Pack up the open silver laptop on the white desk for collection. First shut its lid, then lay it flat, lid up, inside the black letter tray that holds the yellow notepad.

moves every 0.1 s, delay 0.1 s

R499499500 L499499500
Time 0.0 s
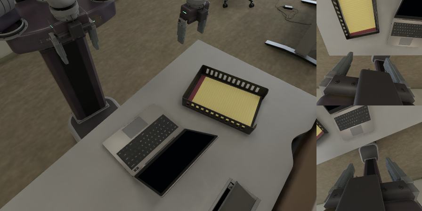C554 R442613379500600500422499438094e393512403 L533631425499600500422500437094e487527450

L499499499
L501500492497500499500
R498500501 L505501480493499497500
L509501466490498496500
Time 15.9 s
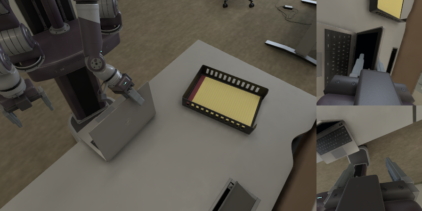C554 R400650346500600500422500438094e379549395 L482675379561577482561440449031e445574429

L482519518494499491490
L484522516495499491490
L485524515496500492490
L487525514496500493490
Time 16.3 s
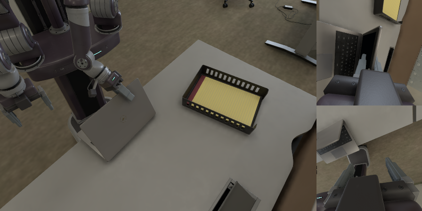C554 R400650346500600499422500438094e379549395 L473679387568569477556430455020e438578431

L491522512497500494492
L494517509497500495494
L499512505498500496494
L502506502499500497495
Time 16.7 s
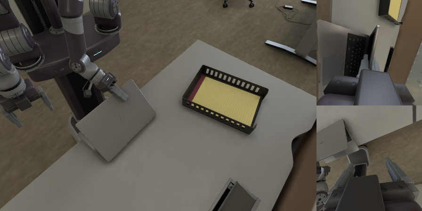C554 R400650346500600500422500438094e379549395 L467686391571565474552426457010e432584430

L503505501500500498495
L503505501500499498495
hold
hold
L507501498499500498500
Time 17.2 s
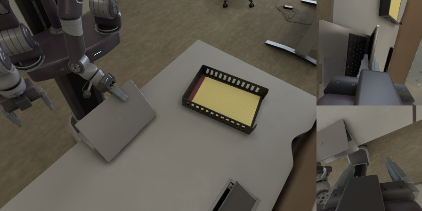C554 R400650346500600499422500438094e379549395 L467687392572564474551425458010e431585430

L510499497498500497500
L507499503497496497500
L502499512497491497500
L501500519497487498500
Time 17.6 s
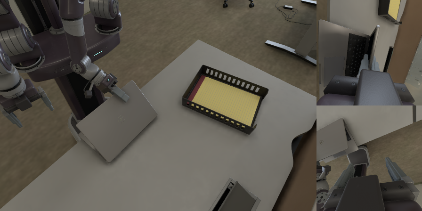C554 R400650346500600500422500438094e379549395 L468687391572564473551425458010e432585430

L500500522498485498500
L499501523497483498500
L499501522497482499500
L500502523497482499500
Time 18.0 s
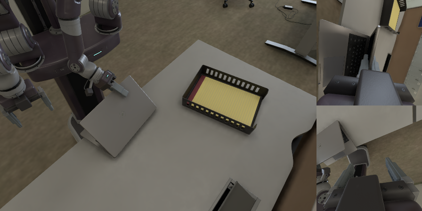C554 R400650346500600500422500438094e379549395 L467687398575563481555424465010e430585430

L500503523497482499500
L499504522497482499500
L499505521498483499500
L500506517498485499500
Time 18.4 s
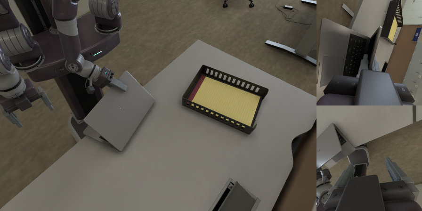C554 R400650346500600500422500438094e379549395 L465687407578562495560423478011e427585430

Re500499500 L501507512498488499500e499511497
L503507508498491499500e500509497
hold
hold
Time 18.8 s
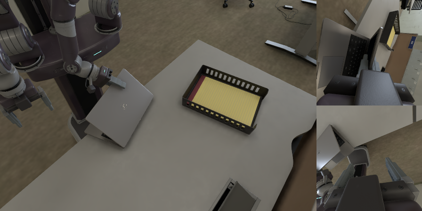C554 R400650346500600499422500438094e379548394 L464687410580560501560422483011e426587430

hold
L505505504499495502500
L505503503501497503500
L506500502503500505500
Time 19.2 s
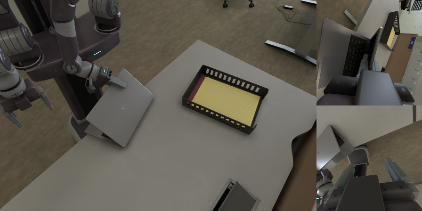C554 R400650346500600500422500438094e379548394 L464687411580560502560422482011e426587430

L506497499503501506500
L504495498503502507500
L501494498502501507500
L495495499500497506500
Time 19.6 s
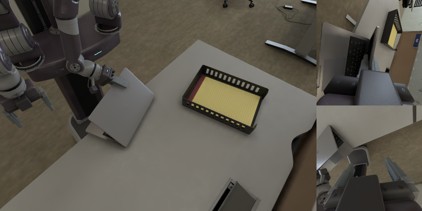C554 R400650346500600500422500438094e379548394 L466686411577564505563426474010e428584430

L491498501499493503500
L490500501498491501500
L490501501498491500500
L492502501498494500500
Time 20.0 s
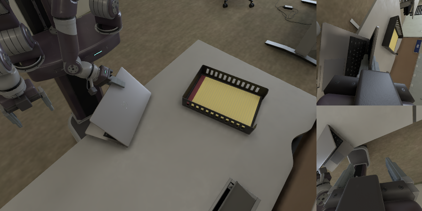C554 R400650346500600500422500438094e379548394 L462685411574566514567428480010e428584428

L494504502498498499500
L497503502498499500500
hold
hold
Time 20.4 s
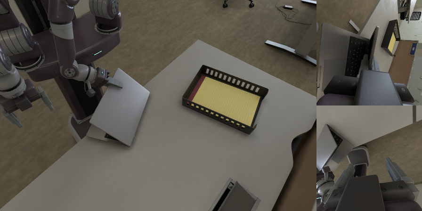C554 R400650346500600500422500438094e379548394 L460686411577562515564425483010e425587426

L500501501499499503512
hold
hold
L500500502499500502500
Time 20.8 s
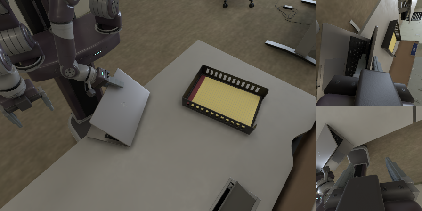C554 R400650346500600500422500438094e379548394 L460687411576564515565426484022e426586426

L500499501
L498499495500500501500
L496499488
L493499478501500502500
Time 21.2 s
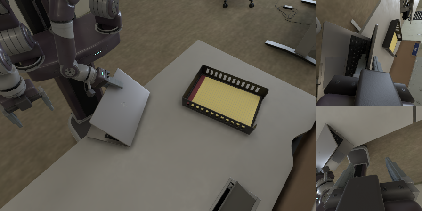C554 R400650346500600500422500438094e379548394 L460687409575565515566427484022e426586426

L491499468501500502500
L489499463502500502500
L488499463502501503500
L487503470502500504500
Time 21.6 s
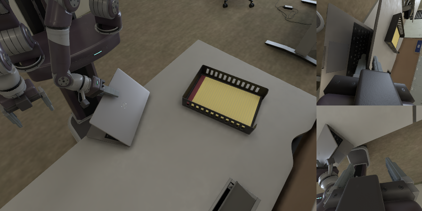C554 R400650346500600499422500438094e379548394 L455686395573566517569430482022e425589421

L486507479502500505505
L486511490503499506500
L485514499504498508516
L485520504505498510500
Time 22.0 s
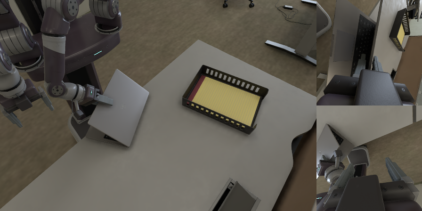C554 R400650346500600499422500438094e379548394 L450688388569570521573434481023e424593415

L487522505506498510523
L489518505505499509500
L492515505504499508500
L495511504
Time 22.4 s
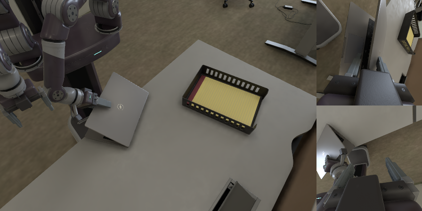C554 R400650346500600500422500438094e379548394 L444695389560575528580444478047e423597412

hold
hold
hold
R498499497 L498507503501500503505
R494499491 L495509504501500504521
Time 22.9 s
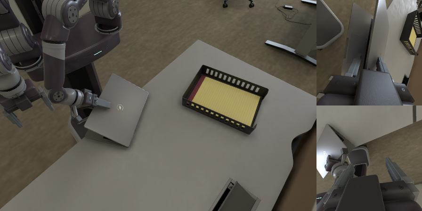C554 R400650346500600500422500438094e379548394 L444696389558576529581446478047e423598412

R489499484 L492510504501500504500
R485500479 L490508504501500504518
R483500476 L487513505501501505500
R483499477 L487512504501501505507
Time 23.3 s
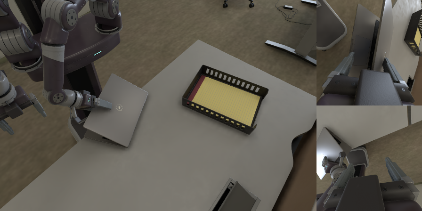C554 R395650338500600500422500438094e379549390 L440699390556577530583449478087e422600412

R487499482 L487520505502500505500
R491500488 L488525505
L492529505502499503500
L496529504502499502500
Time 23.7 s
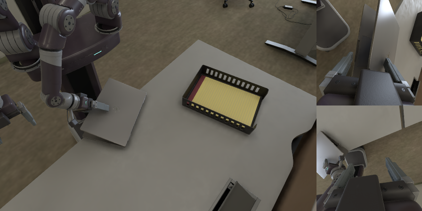C554 R390650331500600500422500438094e378551385 L435706391555578531584450477094e419604411

L499527503502500501500
L501524503501500501500
R501499500 L502520502
L503516502500500502500
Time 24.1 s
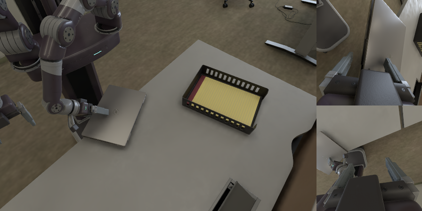C554 R390650331500600500422500438094e378551385 L434714391557575533582447477094e417613409

L503512502
hold
hold
hold
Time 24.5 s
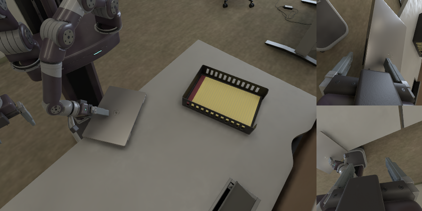C554 R389650331500600499422500438094e378551385 L434715391560574532580444478094e416616408

hold
hold
R503500499
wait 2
R502499499
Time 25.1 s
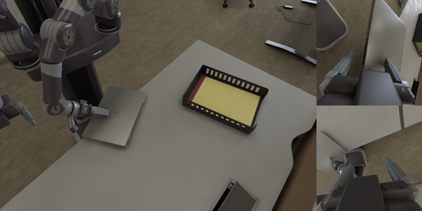C554 R390650331500600500422500438094e378551384 L434715391560574532580444478094e416616408

hold
L503509503
L503505503
L503500503
L505497504502500502500
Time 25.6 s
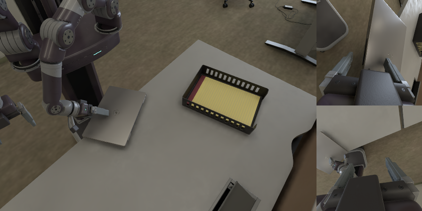C554 R390650331500600500422500438094e378551384 L434715391559574531581445478094e416616409

R501499501 L508496505500499497500
L508497506499499493500
L508501507499499490500
L508504506499499489500
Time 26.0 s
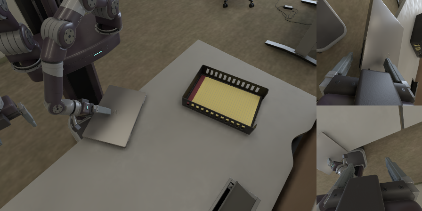C554 R390650330500600500422500438094e378551384 L437714393562572532578442478094e416615409

L508504506498499489496
L507502507498499489500
L506500508497500489494
L505499509497500490500
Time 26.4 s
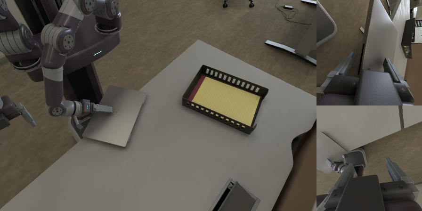C554 R390650330500600500422500438094e378551384 L440716395572561532568429481090e413621409

L504498509497500491500
L503498508498500492500
L501498506499500494500
L500499503
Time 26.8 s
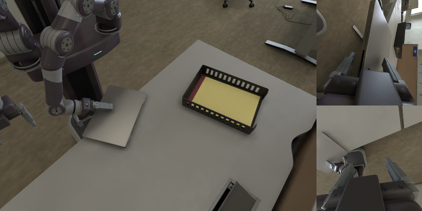C554 R390650330500600500422500438094e378551384 L442715398580552529558420484084e411625410

L501500502500500499497
L501500501500500500497
hold
hold
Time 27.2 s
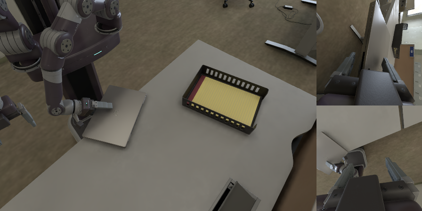C554 R390650330500600500422500438094e378551384 L442715399582550529556418484081e410626411

hold
hold
hold
L501500501
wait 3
L501499501500500499496
L501499501499500499488
L501499501499499498500
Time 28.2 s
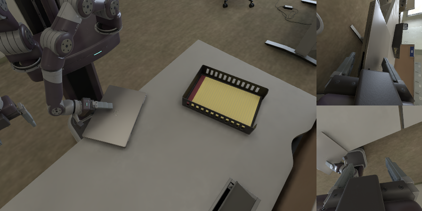C554 R390650330500600500422500438094e378551384 L442715399582550529555418484077e410626411

L501499501499499498495
L501499501500500498500
L501498501500500498494
L501498501
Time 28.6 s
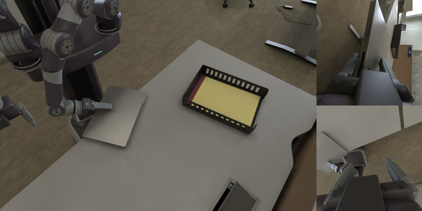C554 R390650330500600500422500438094e378551384 L443715399583548530554417486064e410627411

L500497501499500500491
L500497501
L499498501500500502490
L499497501500500502490
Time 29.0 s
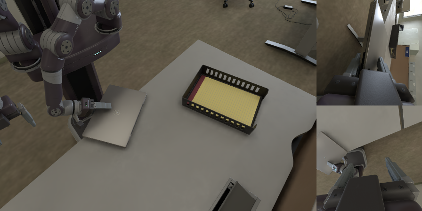C554 R390650330500600500422500438094e378551384 L443714399584545529551415486052e410627411

L499497502501500504490
L499490502501500506490
L500482501501500507490
L502475500501500507490
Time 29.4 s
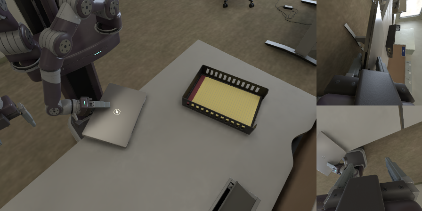C554 R390651330500600500422500438094e378551384 L443710399586542529547413486042e409626411

L505470500501499506490
L508469499500499505490
L510471498500499504490
L509478498501499504490
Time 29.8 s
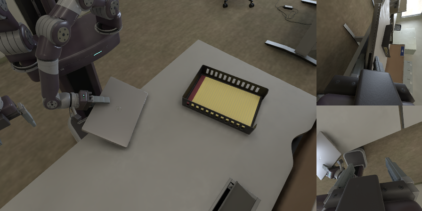C554 R390651330500600500422500438094e378551384 L445698398585545529550414486027e412613412

L507485499501499503490
L504490500499499501490
L501495501499500500490
L499497501
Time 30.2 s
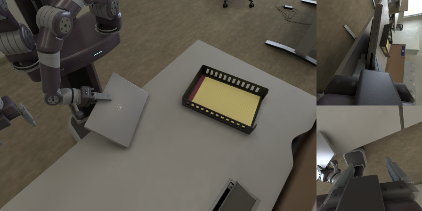C554 R390651330500600500422500438094e378551384 L448693397583547530553416485024e415606412

L498496501
hold
L500496501498500498500
L502492501
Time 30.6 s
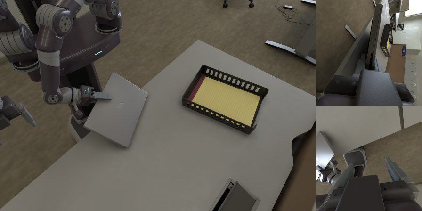C554 R390650330500600500422500438094e378551384 L448692397582548530554417485023e415605412

L504485501
L509475501e508485505
L515467501500500497500e513479509
L524461500500502498500
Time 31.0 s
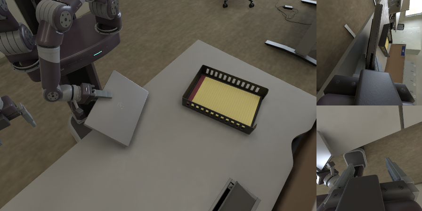C554 R390651330500600500422500438094e378551384 L450687397582549529554417485023e417601414

L531458500499504498500
L537460500500505499500
L541464500501507499500
L545468500500510499500
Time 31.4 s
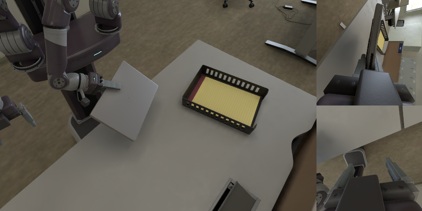C554 R390650330500600500422500438094e378551384 L463672397583551525555419481023e427586420

L547472500500513499500
L547477500500515499500
L546482501501515498500
L544486501501516498500
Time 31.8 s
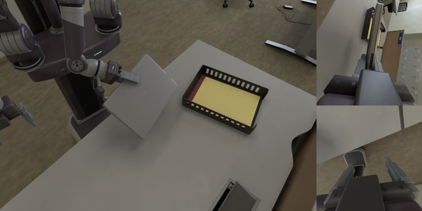C554 R390650330500600500422500438094e378551384 L483662396584553508553421469023e438574430

L540490501500516498500
L537492501500516498500
Re500501500 L536493502500516498500e520491516
L535493502500517498500e521491514
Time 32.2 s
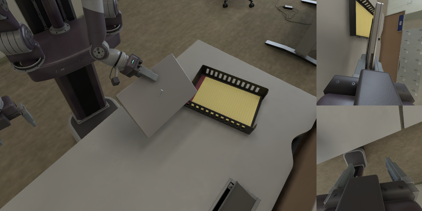C554 R390650330500600500422500438094e378551384 L501660396583554487543422455023e448569440

Re501500499 L534493503500516498500e522492512
L534493503499516498500e521492513
Re500501499 L534494504499516498500e524496511
L533494504499516497500e524497512
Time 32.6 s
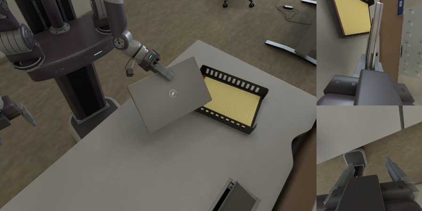C554 R390651330500600500422500438094e378551384 L514659396577555468532423445023e457566446

L532495505499516497500e525501512
L533494505498516498500
L534495506498516498500
L535494507499516497500
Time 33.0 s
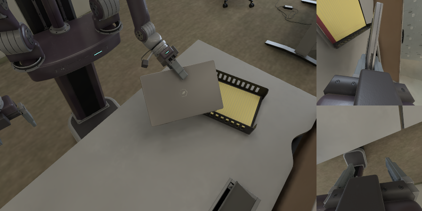C554 R390650330500600500422500438094e378551384 L527659397566555449516423438023e468566451

L536494507499516497500
L537494508498516498500
L537495510497516498500
L539495511497516498500
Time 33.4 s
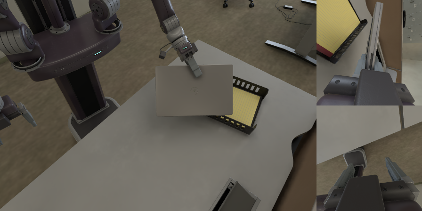C554 R390650331500600500422500438094e378551384 L544659399547556432497424435023e482568456

L542495512498516498500
L545495514498515498500
L546495516498513498500
L546495517497511498500
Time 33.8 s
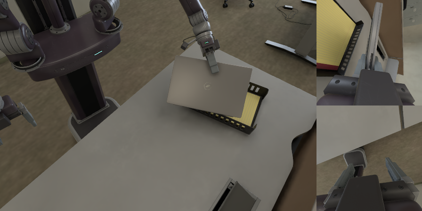C554 R391650331500600500422500438094e378551384 L562659404527556422480424439023e500576461

L546495516497509498500
L541495515497506498500
L535495512497503498500
L524494509497501499500
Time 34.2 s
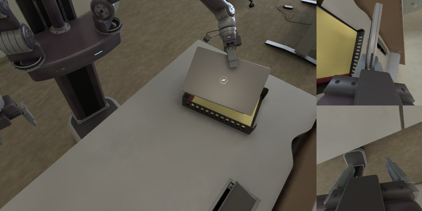C554 R391650331500600500422499438094e378551385 L581659411513556418469424443023e514591466

L514494505
L506494502
L500494500498500500500
hold
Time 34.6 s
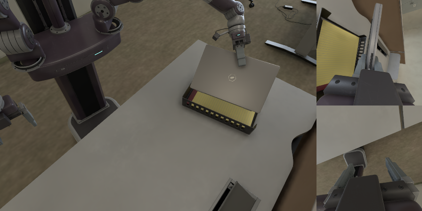C554 R391650331500600500422499438094e378551384 L589659413513555418467424444023e518599467

L498495500497500501500
L498495500497500502500
L498495500497500502500
L497495500497500502500
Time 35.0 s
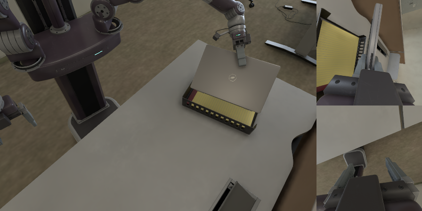C554 R391650331500600500422499438094e378551384 L589659413512555418468424444023e519599467

hold
L497495501
hold
hold
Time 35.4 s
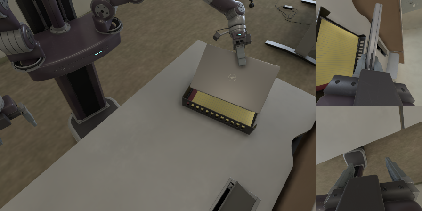C554 R391650331500600500422499438094e378551384 L589659413512555417468423445023e519600467

L497495500
L496493499
L495493500
hold
hold
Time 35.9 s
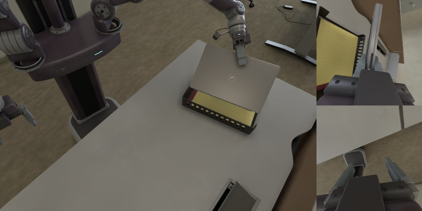C554 R391650331500600500422499438094e378551384 L588658413512555417468423445023e518599467

hold
L498502499
L497509499
L497520498499501502500
L497527498500502502500
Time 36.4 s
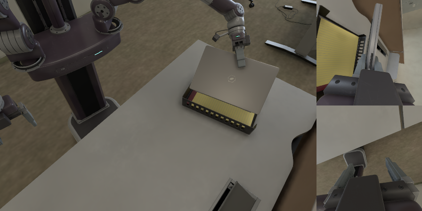C554 R391650331500600500422499438094e378551384 L588661413512555417468423445023e519600467

L496532497
L496529496
L495526496
L494522497
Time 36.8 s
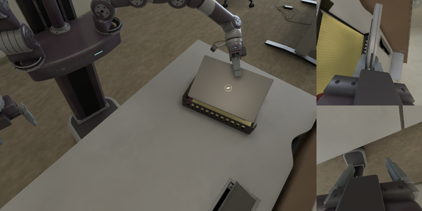C554 R391650331500600500422499438094e378551384 L588675411510556418468424444023e521610466

L495517498
L496511500
L500510506
L504515512501500501512
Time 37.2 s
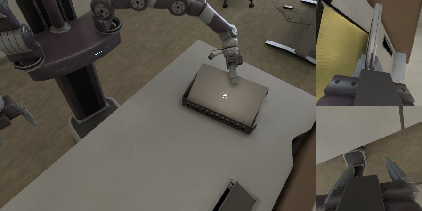C554 R391650331500600500422499438094e378551385 L587684410510556418468424444023e522617465

L507522516
L507524516503499499527
L505514510
L501506505501499499517
